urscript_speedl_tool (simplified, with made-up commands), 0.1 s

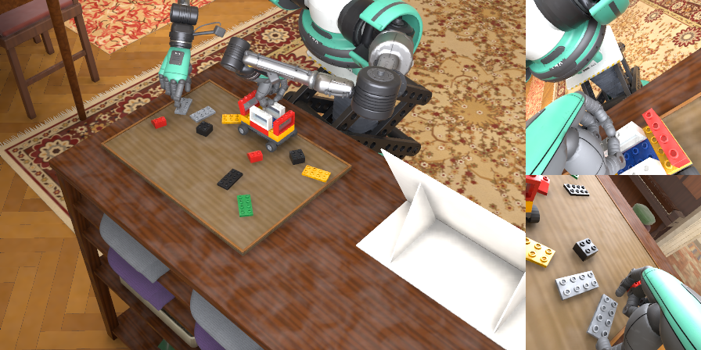R -225 1111 1426, -1 100 -1, -22 -1 -98, 40, tips 15 9 117, 15 85 117, 6 44 74, -10 40 66, -21 39 60. L 16 1057 1327, 2 100 -2, -68 0 -73, 0, tips 18 -37 104, 19 -54 105, 7 -44 63, -10 -42 57, -21 -41 51. Base. Camera 1969, -1 70 71, 100 1 0

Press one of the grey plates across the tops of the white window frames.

right: speedl(in_tool([-0.001, 0.007, 0.058, 0.00, 0.00, 0.00]), a=5)
right: rq_move(149)
right: set_thumb([0.000, 0.000, 0.000])
right: set_index([0.000, 0.000, 0.000])
right: set_middle([0.000, 0.000, 0.000])
right: set_ring([0.000, 0.000, 0.000])
right: set_little([0.000, 0.000, 0.000])
left: speedl(in_tool([0.000, 0.002, -0.022, 0.00, 0.00, 0.00]), a=5)
left: rq_move(255)
left: set_thumb([-0.001, 0.015, 0.001])
left: set_index([-0.002, -0.015, 0.001])
left: set_middle([0.000, 0.000, 0.000])
left: set_ring([0.000, 0.000, 0.000])
left: set_little([0.000, 0.000, 0.000])
set_base([0.000, 0.000, 0.00])
